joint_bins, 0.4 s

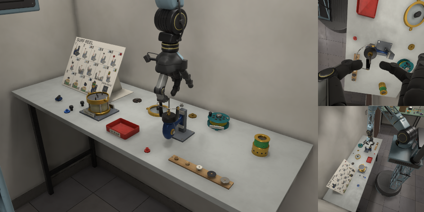R joints 33 60 3 114 -24 7 -16, 533 -271 198, 0 0 -100, 99 15 0, 43, tips 0 -34 158, 30 125 157, 0 32 161, -30 124 157. Torso joints 872. Base. Camera -221 -830 619, 70 56 -44, 63 -78 0

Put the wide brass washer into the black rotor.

130 124 131 131 116 130 114 128 128 118 139 128 128 128 128 139 139 128 128 128 128 128 128 128
